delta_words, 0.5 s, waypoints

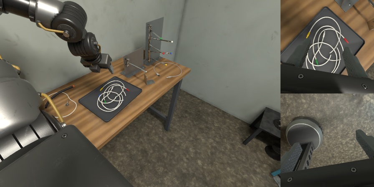R 533 233 -122, 0 100 0, 76 0 -65, 110. L -172 359 547, 7 84 54, 99 0 -14, 66. Base. Head 40 43. Camera 1339, 0 68 73, 100 0 0

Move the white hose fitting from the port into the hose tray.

done
